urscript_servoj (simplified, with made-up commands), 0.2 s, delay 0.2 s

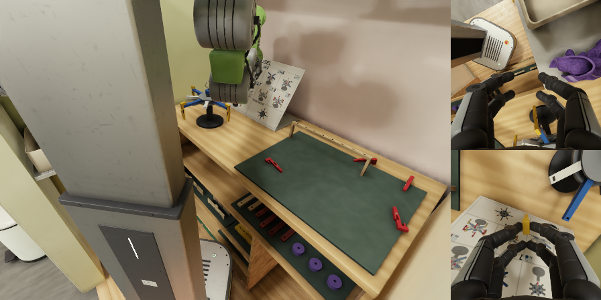R joints 4 21 59 35 117 151 44, 611 -233 204, 3 -1 -100, 35 94 0, 8, tips 18 -11 147, 18 13 147, -18 7 146, -18 -6 146. L joints -3 -61 90 90 113 159 -41, 338 170 157, 3 -5 -100, 91 41 0, 39, tips 18 27 147, 18 -27 146, -18 -27 147, -18 27 146. Torso joints 740. Base. Camera -433 -276 558, 79 12 -60, 16 -99 0
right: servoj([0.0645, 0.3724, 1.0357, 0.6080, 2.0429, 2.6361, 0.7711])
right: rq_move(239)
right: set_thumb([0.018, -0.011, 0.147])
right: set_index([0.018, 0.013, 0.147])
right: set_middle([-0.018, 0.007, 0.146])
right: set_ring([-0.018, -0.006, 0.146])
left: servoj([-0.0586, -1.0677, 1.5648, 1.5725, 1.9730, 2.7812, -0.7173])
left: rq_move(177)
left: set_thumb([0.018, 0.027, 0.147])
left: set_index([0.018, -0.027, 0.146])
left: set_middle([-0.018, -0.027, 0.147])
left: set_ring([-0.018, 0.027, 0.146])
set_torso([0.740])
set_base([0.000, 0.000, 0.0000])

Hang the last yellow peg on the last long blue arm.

right: servoj([-0.0570, 0.6089, 0.6249, 0.7463, 2.1230, 2.5153, 1.3516])
right: rq_move(255)
right: set_thumb([0.018, -0.008, 0.146])
right: set_index([0.018, 0.008, 0.145])
right: set_middle([-0.018, 0.005, 0.145])
right: set_ring([-0.018, -0.004, 0.145])
left: servoj([-0.0595, -1.0722, 1.5642, 1.5778, 1.9730, 2.7819, -0.7166])
left: rq_move(176)
left: set_thumb([0.018, 0.028, 0.146])
set_base([0.000, 0.000, 0.0001])
